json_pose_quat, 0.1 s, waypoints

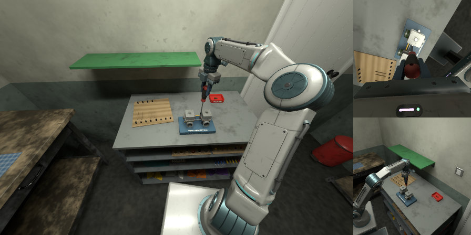R 583 76 298, -1 1 -100, -77 -63 0, 31. Camera 4 161 673, 69 9 -72, 13 -99 0
{"arm": {"position": [0.583, 0.076, 0.298], "rotation": [0.003, -0.904, 0.428, 0.007], "gripper": 0.031}}

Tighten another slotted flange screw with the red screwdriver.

{"arm": {"position": [0.583, 0.077, 0.299], "rotation": [0.000, -0.996, 0.090, 0.008], "gripper": 0.023}}
